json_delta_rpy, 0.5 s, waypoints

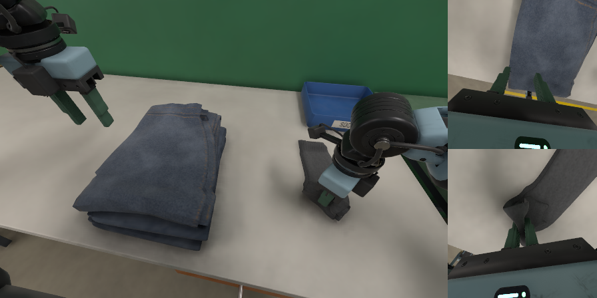R 469 -176 859, 4 -4 -100, 77 -63 6, 11. L 462 314 1019, 8 -2 -100, 3 -100 2, 50. Base. Head 10 45. Camera 221 14 1225, 70 12 -71, 17 -98 0

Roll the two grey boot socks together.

{"right": {"position": {"x": 11.2, "y": -6.5, "z": 2.5}, "rotation": {"roll": 6.9, "pitch": 8.9, "yaw": 14.9}, "grip": 0.09}, "left": {"position": {"x": 0.0, "y": -0.1, "z": 0.0}}, "base": {"forward": 0.0, "left": -0.2, "turn_left": 0.0}, "head": {"pan": -0.1, "tilt": 0.1}}
